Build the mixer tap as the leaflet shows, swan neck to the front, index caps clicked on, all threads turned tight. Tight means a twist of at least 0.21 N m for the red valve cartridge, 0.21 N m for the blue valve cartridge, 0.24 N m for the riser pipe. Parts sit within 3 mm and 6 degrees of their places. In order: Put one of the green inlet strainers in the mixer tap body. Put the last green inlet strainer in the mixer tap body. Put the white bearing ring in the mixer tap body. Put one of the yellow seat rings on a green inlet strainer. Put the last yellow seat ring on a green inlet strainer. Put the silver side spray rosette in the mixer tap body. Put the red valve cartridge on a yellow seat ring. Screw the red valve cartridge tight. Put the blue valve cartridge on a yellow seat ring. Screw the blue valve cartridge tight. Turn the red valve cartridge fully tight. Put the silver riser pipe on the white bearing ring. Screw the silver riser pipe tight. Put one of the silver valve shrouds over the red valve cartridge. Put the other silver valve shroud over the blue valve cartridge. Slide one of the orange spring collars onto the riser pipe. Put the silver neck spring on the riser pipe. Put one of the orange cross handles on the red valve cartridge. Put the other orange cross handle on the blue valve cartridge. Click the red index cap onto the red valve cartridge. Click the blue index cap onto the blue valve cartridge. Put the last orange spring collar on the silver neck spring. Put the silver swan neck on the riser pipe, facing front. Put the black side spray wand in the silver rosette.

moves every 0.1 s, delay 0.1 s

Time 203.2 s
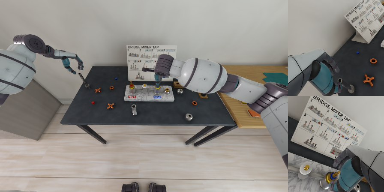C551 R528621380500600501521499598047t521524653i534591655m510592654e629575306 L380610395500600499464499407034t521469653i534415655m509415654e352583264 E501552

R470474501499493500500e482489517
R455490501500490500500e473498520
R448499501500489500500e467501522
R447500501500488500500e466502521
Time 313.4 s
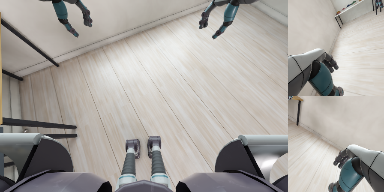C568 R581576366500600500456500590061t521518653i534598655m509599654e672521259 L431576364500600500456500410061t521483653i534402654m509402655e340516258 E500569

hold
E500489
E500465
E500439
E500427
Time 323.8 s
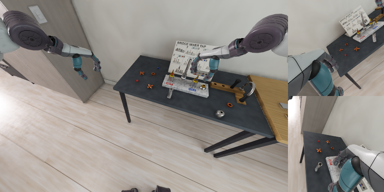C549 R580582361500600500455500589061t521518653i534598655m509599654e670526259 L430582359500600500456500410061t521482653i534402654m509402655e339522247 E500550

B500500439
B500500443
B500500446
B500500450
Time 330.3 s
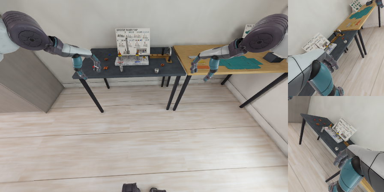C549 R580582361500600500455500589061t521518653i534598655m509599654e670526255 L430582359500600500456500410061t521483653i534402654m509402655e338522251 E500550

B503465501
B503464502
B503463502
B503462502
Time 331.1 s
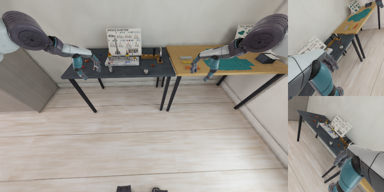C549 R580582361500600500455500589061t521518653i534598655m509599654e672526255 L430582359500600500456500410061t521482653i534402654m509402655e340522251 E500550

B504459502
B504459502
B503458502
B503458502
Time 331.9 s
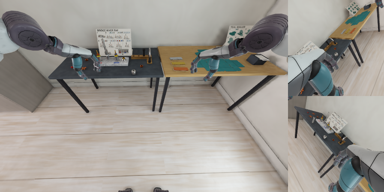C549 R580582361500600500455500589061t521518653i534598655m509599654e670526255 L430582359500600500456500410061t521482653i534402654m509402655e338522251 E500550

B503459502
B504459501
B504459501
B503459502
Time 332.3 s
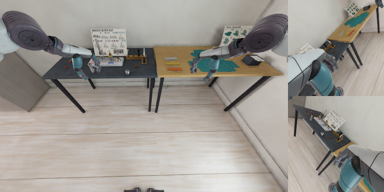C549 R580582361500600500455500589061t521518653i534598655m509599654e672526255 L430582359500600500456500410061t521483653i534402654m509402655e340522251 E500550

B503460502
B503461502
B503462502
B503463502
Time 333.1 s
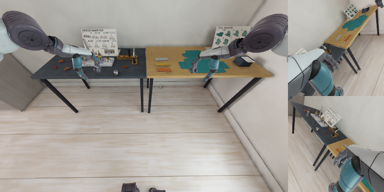C549 R580582361500600500455500589061t521518653i534598655m509599654e672526255 L430582359500600500456500410061t521482653i534402654m509402655e340522251 E500550

B503468502
B503469502
B502471502
B502472501
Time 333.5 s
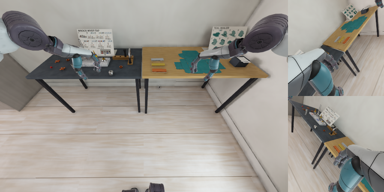C549 R580582361500600500455500589061t521518653i534598655m509599654e672526255 L430582359500600500456500410061t521483653i534402654m509402655e340522251 E500550

B502473501
B502474501
B502476501
B502478501
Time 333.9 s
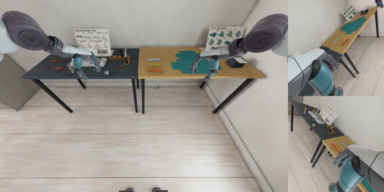C549 R580582361500600500455500589061t521518653i534598655m509599654e670526255 L430582359500600500456500410061t521482653i534402654m509402655e338522251 E500550

B502480501
B501481501
B501483501
B501485501
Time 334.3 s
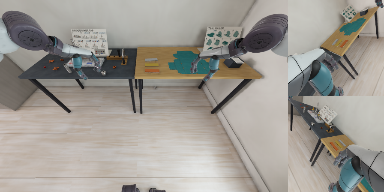C549 R580582361500600500455500589061t521518653i534598655m509599654e671526255 L430582359500600500456500410061t521482653i534402654m509402655e339522251 E500550

B501487500
B501488500
B501490500
B501492501
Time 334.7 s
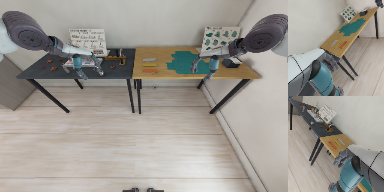C549 R580582361500600500455500589061t521518653i534598655m509599654e671526255 L430582359500600500456500410061t521482653i534402654m509402655e339522251 E500550

B501494501
B500496500
hold
hold
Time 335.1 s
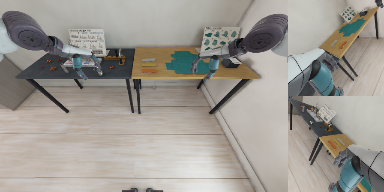C549 R580582361500600500455500589061t521518653i534598655m509599654e672526255 L430582359500600500456500410061t521483653i534402654m509402655e340522251 E500550

hold
hold
hold
hold
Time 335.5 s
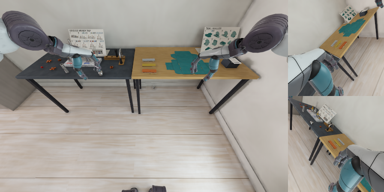C549 R580582361500600500455500589061t521518653i534598655m509599654e672526255 L430582359500600500456500410061t521483653i534402654m509402655e340522251 E500550

hold
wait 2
R500501500 L500501500
R500504500e500508501 L500504500e499509501
R500508500e501517502 L500508500e498519501
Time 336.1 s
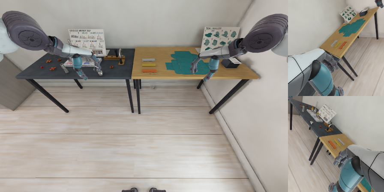C549 R580582361500600500455500589061t521518653i534598655m509599654e672526255 L430582359500600500456500410061t521482653i534402654m509402655e340522251 E500550

R500513500499500500500e501523502 L499513500e498525502
R500514500e501525502 L500514501e498527502
R500517500e501527502 L500517500e498528503
R500520500e501529501 L500520499499500500500e498530502
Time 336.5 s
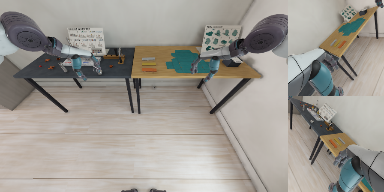C549 R580582359500600499455500589061t521518653i534598655m509599654e672529254 L430582357500600500456500410061t521482653i534402654m509402655e339526250 E500550

R500522500e501530501 L500521500e499532502
R500526500e501533501 L500526500e499535502
R500526500e501533501 L500527500e499534501
R500527500e501531501 L500526500e499533501
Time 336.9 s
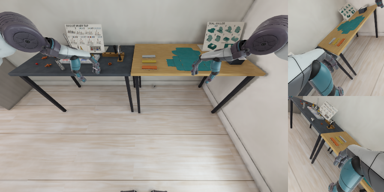C549 R580582357500600499455501589061t521518653i534598655m509599654e673534252 L430582354500600499456499410061t521482653i534402654m509402655e339532249 E500550

R500524500e501529501 L500524500e499531501
R500523500e501528501 L500523500e499529501
R500522500e501527501 L500522500e499528501
R500523500e501527501 L500523500e499528501
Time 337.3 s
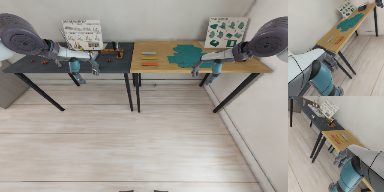C549 R580582354500600499455500589061t521518653i534598655m509599654e673535250 L430582351500600499456499410061t521483653i534402654m509402655e338533246 E500550

R500524500e501527501 L500524500e499527501
R500524500e501527501 L500524501e499527501
R500523500e501526502 L500523501e499527501
R500523501e501526502 L500523500e499527501
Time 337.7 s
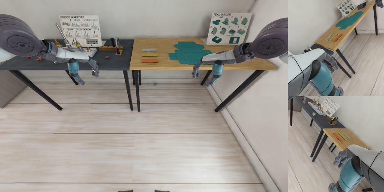C549 R580582351500600499455500589061t521518653i534598655m509599654e674537248 L430582349500600499456499410061t521483653i534402654m509402655e338535244 E500550

R500524501e501526502 L500524500e499527501
R500522500e501526502 L500523500e499527502
R500522500e501526501 L500523500e499527502
R500524500e501527502 L500523500e499527502
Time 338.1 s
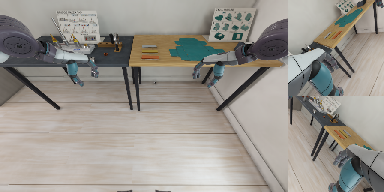C549 R580582350500600499455500589061t521518653i534598655m509599654e674539246 L430582347500600499456499410061t521482653i534402654m509402655e337537243 E500550

R500526500e501527502 L500525501e499528502
R500525500e501527502 L500525501e499528502
R500523500e501526502 L500523500e499527502
R500522500e501526502 L500523500e499527502
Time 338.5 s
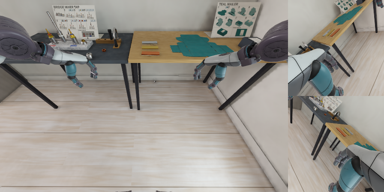C549 R580582346500600499455500589061t521518653i534598655m509599654e675539243 L430582344500600499456499410061t521482653i534402654m509402655e337537240 E500550

R500523500e501527503 L500523500e499528502
R500524501e501527503 L500524500e499528502
R500524501e501527503 L500524500e499528502
R500525500e501528502 L500525500e499528502
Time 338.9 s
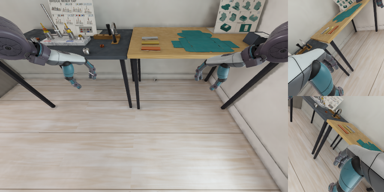C549 R580580343500600499455500589061t521518653i534598655m509599654e675539241 L430580340500600499456499410061t521483653i534402654m509402655e337538237 E500550

R500524500e501528502 L500524500e499528503
R500524500e501527503 L500524500e499529503
R500522500e501526503 L500523500e499528503
R500522500e501527503 L499523500e499528503
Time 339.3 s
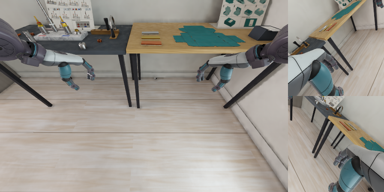C549 R580579339500600500455500589061t521518653i534598655m509599654e676538238 L430579336500600499456499410061t521483653i534402654m509402655e336538234 E500550

R500523500e501527502 L499522501e499528502
R500522500e501524502 L500521500e499525502
R500521500e501523502 L501521500e499524502
R500519500e501523502 L501520500e499524502
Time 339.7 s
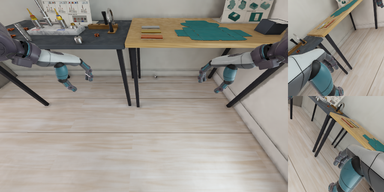C549 R581577335500600500455500589061t521518653i534598655m509599654e676538234 L430577333500600499456499410061t521483653i534402654m509402655e336538231 E500550

R500518500e501521502 L500518500e499522502
R500518500e501521502 L499518500e499522502
R500518500e501523502 L500519500e499524502
R500517500e501521501 L500517500e499523502
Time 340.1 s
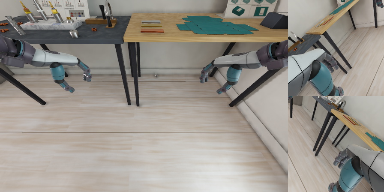C549 R581574332500600500455500589061t521518653i534598655m509599654e677537232 L430574329500600499456499410061t521483653i534402654m509402655e335537229 E500550

R500514499e501518501 L500513499501500501500e499520502
R500510499e501515501 L500510499e499516501
R500507500e500511501 L500507500500500500500e500511502
R500504500e500506500 L500504500e500507501
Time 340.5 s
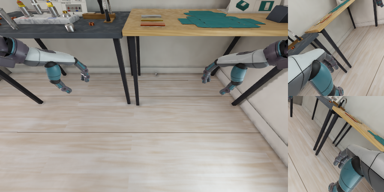C549 R581572329500600500455500589061t521518653i534598655m509599654e677537230 L431572327499600500456500410061t521483653i534402654m509402655e335538227 E500550

Re500503501 Le500504500
hold
R500500501501500500500 L500501500
hold
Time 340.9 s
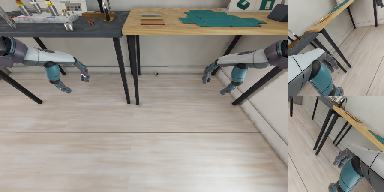C549 R581572328500600500455500589061t521518653i534598655m509599654e677537230 L431572326500600500456500410061t521482653i534402654m509402655e335538227 E500550

hold
R500503500e500506502 L500503500e501506500
R500509500e499519504 L500509501e502521503
R499517500e498530505 L500516501e502534505
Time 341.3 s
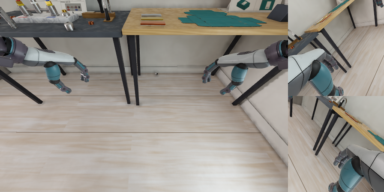C549 R581572329500600501455499589061t521518653i534598655m509599654e677537229 L430572326500600500456500410061t521482653i534402654m509402655e335539227 E500550

R500520501e498534505 L500519501e503539505
R500516500e498531504 L500516500e504536505
R500509499e497526504 L500510499e504530504
Re498516504 Le503518502
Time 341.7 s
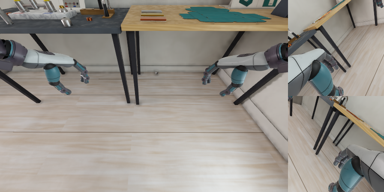C549 R581573327499600500455499590061t521518653i534598655m509599654e676544229 L430573325500600500456500410061t521482653i534402654m509402655e336547227 E500550

hold
hold
hold
R500501500
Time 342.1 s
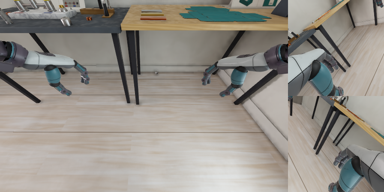C549 R581573327500600500455500590061t521518653i534598655m509599654e676548229 L430574324500600500456500410061t521482653i534402654m509402655e337551227 E500550

Rt500495501i498506501m499491497
Rt500485502i494517502m498470481
Rt500479501i492522500m498458457
Rt501478499i493523497m500468448
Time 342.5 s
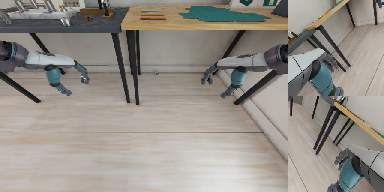C549 R581574327500600500455500590066t521508655i530610657m508578643e676548229 L431574324500600500456500410061t521482653i534402654m509402655e337551228 E500550

Rt500482497i493515496m501485460
Rm501497484
Rm500499493
hold
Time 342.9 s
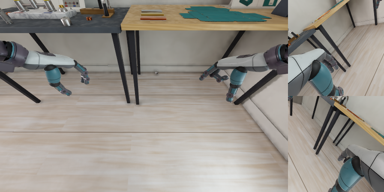C549 R581574327500600500455500590084t521487652i522629653m508554597e676548229 L431574324500600500456500410061t521482653i534402654m509402655e337551228 E500550

hold
hold
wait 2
R499504502499501500500t500502501i499491502 L499504498
R498509504499503501500t500505501i499487502 L497509496500499500500
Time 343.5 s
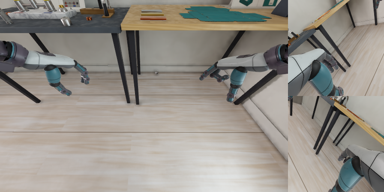C549 R581574327500600500455500590085t521486652i522629653m508554594e676548229 L431574324500600500456500410061t521483653i534402654m509402655e337551228 E500550

R497518509499506502500t500509501i500485501 L495518493500498500500
R495526513499508503500t500511501i500488500 L492527490500497500500
R494536518499511504500t500512501i500490500 L489537486500496500500
R493543521499513505500i500490500 L487544483500495500500
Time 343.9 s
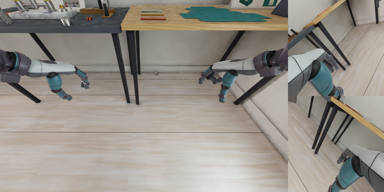C549 R579581330497600498462500593069t521494654i522613654m508554594e674554232 L428581322500600500459499409061t521483653i534402654m509402655e335545220 E500550

R492547522499515506500t500504498i500494500 L486547481501494500500
R491548523499515506500t500506499i500495500 L485549481501494499500
R491549523500515506500t500508500i500497500 L484550481500495499500
R491549523500515506500t500510500 L484550480500495499500
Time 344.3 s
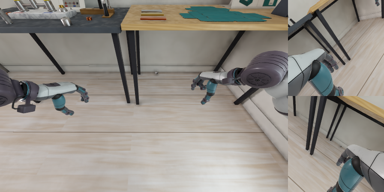C549 R575599340487599497482501598055t521504653i521604654m508554594e669570237 L422600314499600500466500406061t521483653i534402654m509402655e334521210 E500550

R491549523501516506500t500503500i500496500m500500499 L485549480500494500500
R491549523501516506500t500506500i500492500m501500497e479539504 L485549480500494500500
R491549523501516506500t500501500i500501500m501500500 L485549481500494500500
R491549523502515505500i500502500 L484549481500494500500
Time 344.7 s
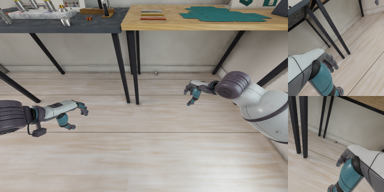C549 R571620350477597500505501600045t521511653i521598654m508554592e660587239 L416621305500600500474500403061t521483653i534402654m509402655e334516208 E500550

R491550522503515505500t500502500i500505500m500500501 L484549481500494500500
R491549522503516506500t500502500 L484550481500495500500
R491549522503516506500i500501500 L485549481500495501500
R491549522503516505500e466538498 L485549481500494501500
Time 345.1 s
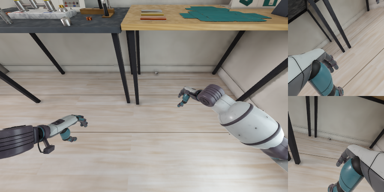C549 R567640360469595507526501596043t521514653i521601654m509554593e648605239 L410642297501600500482500402061t521483653i534402654m509402655e334522208 E500550

R490549522504516505500e463537498 L485548481500494500500
R490549522504516505500e460537497 L485546482500495500500
R490550522504516505500e456537496 L487540485500495501500
R491549522505516505500e454535497 L490532488500496501500
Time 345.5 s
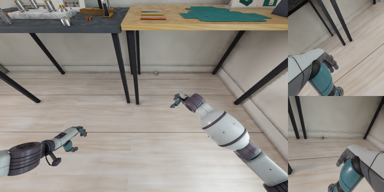C549 R562661369464591518547501588043t522515653i521601654m509554593e633620238 L403663289500600500490500400061t521483653i534402654m509402655e333531208 E500550

R491549522505516504500e452532498 L493521492
R490549521505516504500e449530499 L496513494500499500500
R490548521506516504500e448527500 L498506497500499500500
R490547520506515503500e448523502
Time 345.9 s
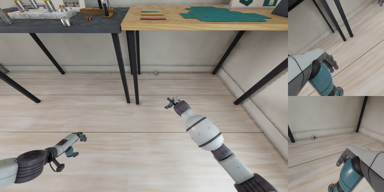C549 R558681379462587531565502576043t522515653i521601654m509554593e614633238 L400673285500600500494500400061t521483653i534402654m509402655e333537208 E500550

R492540518505513503500e453518504 L500500501
R493532514504511502500e461513505
R496521510503508501500
R497513506503505500500
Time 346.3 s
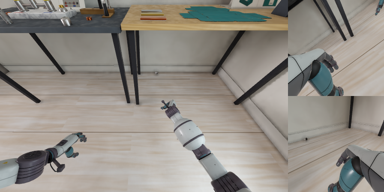C549 R554698387464583543578502562043t522515653i521601654m509554593e595641239 L400674284500600500494500400061t521483653i534402654m509402655e333538208 E500550

R500506503
hold
hold
hold
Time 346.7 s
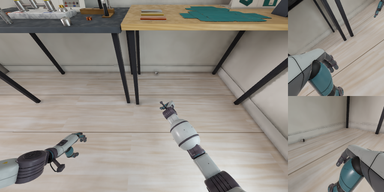C549 R554702389466582546581500559043t521515653i521601654m509554593e590642240 L400674284500600500494500400061t521483653i534402654m509402655e333538208 E500550

hold
B505500500
B513500500
B523500500
L500501500 B532500500
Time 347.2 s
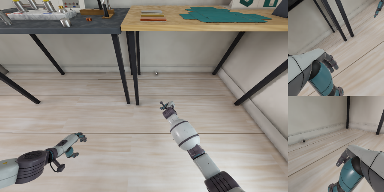C549 R554701389466582546581500559043t521515653i521601654m509554593e590642239 L400673285500600500494500400061t521483653i534402654m509402655e333538208 E500550

B540500500
B548500501
B554500501
B560500500
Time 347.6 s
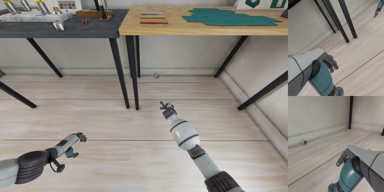C549 R554701389466582546581500559043t521515653i521601654m509554593e590642240 L400673285500600500494500400061t521483653i534402654m509402655e333538209 E500550

B565500500
B568500500
B570500501
B571500501
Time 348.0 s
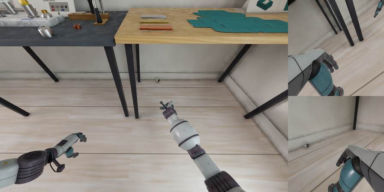C549 R554701389466582546581500559043t521515653i521601654m509554593e590642236 L400673284500600500494500400061t521483653i534402654m509402655e334537205 E500550

B571500501
B569500500
B566500500
B562500500
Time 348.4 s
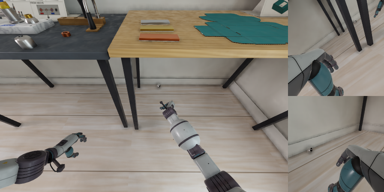C549 R554701389466582546581500559043t521515653i521601654m509554593e590642236 L400673284500600500494500400061t521483653i534402654m509402655e334537205 E500550

B557500500
B551500500
B544500501
B535500501
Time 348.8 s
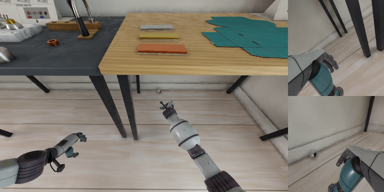C549 R554702389466582546581500559043t521515653i521601654m509554593e590642237 L400673284500600500494500400061t521483653i534402654m509402655e333537206 E500550

B526500500
B517500500
B508500500
hold
